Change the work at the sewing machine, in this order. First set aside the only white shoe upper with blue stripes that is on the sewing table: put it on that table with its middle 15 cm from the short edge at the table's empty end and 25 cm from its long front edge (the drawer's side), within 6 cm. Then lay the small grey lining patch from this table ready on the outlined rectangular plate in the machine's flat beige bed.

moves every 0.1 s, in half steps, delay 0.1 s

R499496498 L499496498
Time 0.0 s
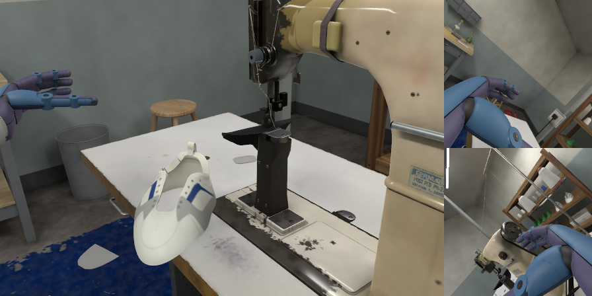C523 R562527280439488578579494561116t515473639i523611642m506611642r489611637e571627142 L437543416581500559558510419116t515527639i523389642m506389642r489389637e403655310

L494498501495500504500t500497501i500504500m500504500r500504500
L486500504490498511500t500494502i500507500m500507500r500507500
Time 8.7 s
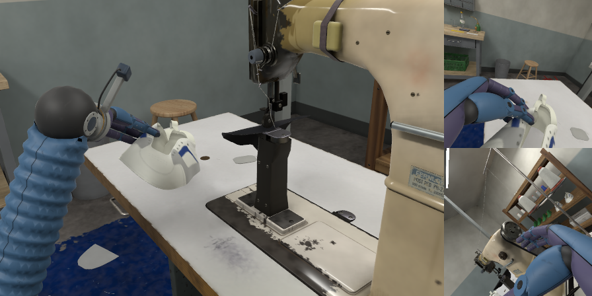C523 R562527280439488578579494561116t515473639i523611642m506611642r489611637e571627142 L463572435564557551563500422000t522462644i523446645m504455641r490458635e399644335

Lr500501499
hold
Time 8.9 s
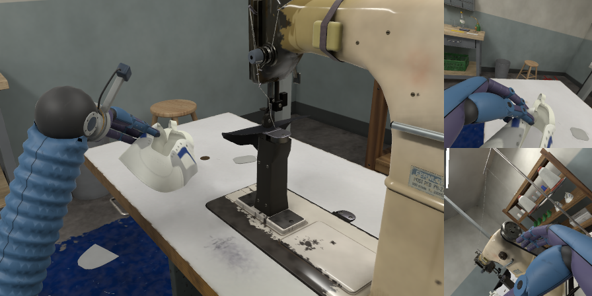C523 R562527280439488578579494561116t515473639i523611642m506611642r489611637e571627142 L463573435564557551563500422000t522462644i523446645m504455641r490458636e399644335

hold
Lr500501500
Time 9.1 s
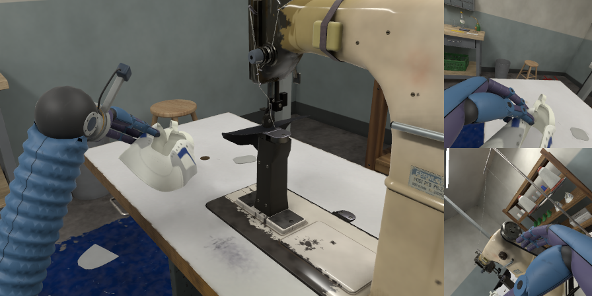C523 R562527280439488578579494561116t515473639i523611642m506611642r489611637e571627142 L463573435564557551563500422000t522462644i523446645m504455641r490458635e399644335

hold
hold
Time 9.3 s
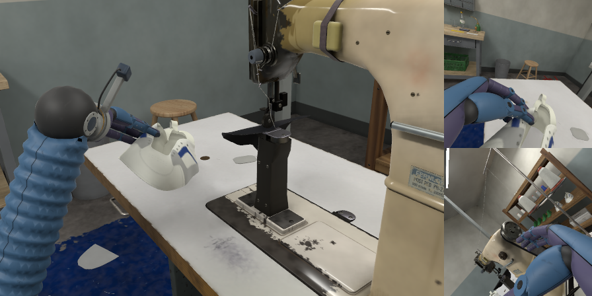C523 R562527280439488578579494561116t515473639i523611642m506611642r489611637e571627142 L463573435564557551563500422000t522462644i523446645m504455641r490458635e399644335

hold
hold
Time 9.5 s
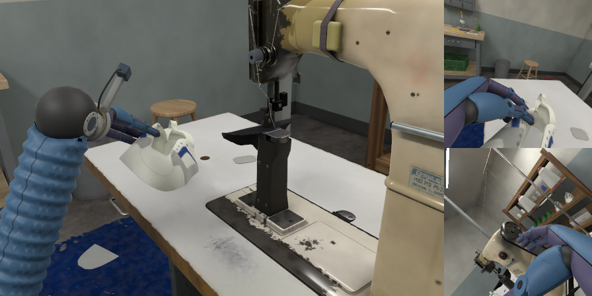C523 R562527280439488578579494561116t515473639i523611642m506611642r489611637e571627142 L463573435564557551563500422000t522462644i523446645m504455641r490458635e399644335

hold
hold
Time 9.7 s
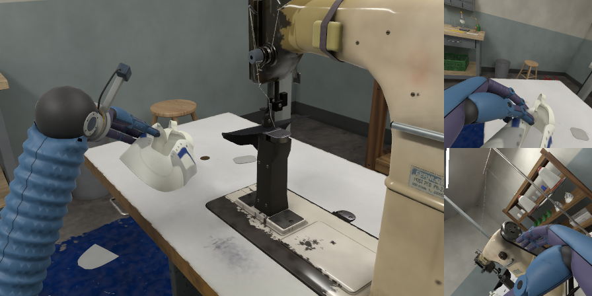C523 R562527280439488578579494561116t515473639i523611642m506611642r489611637e571627142 L463573435564557551563500422000t522462644i523446645m504455641r490458635e399644335

L501496502
L501496523500502500500e495492513
L503498549500504500500e495484524
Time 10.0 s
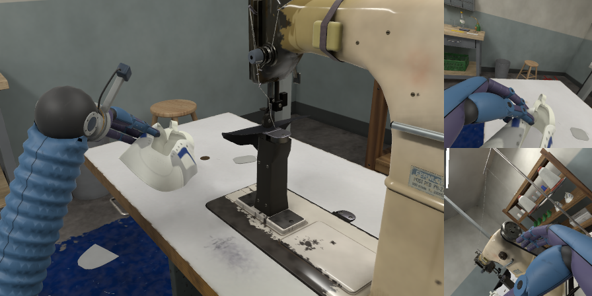C523 R562527280439488578579494561116t515473639i523611642m506611642r489611637e571627142 L463573436564557551563500422000t522462644i523446645m504455641r490458635e399644335

L505498576500506500500e498478536
L505500593500508500500
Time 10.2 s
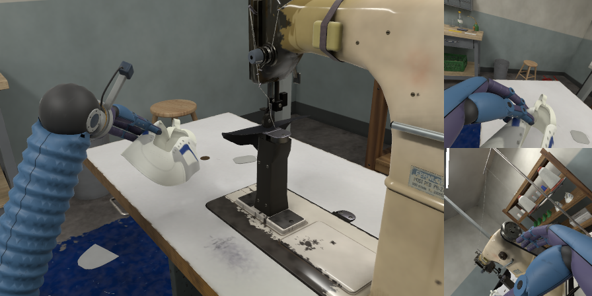C523 R562527280439488578579494561116t515473639i523611642m506611642r489611637e571626142 L463573441565557550562500421000t522462644i523446645m504455641r490458635e398642338

L503500603502508499500r500501500
L506500604502508499500
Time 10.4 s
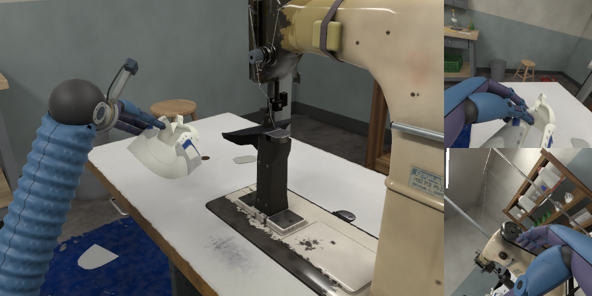C523 R562527280439488578579494561116t515473639i523611642m506611642r489611637e571626142 L464573451566558548559500419000t522462644i523446645m504455641r490458635e398639342

L506498606502508499500e503464553
L506498604502508499500r500502499e501460554
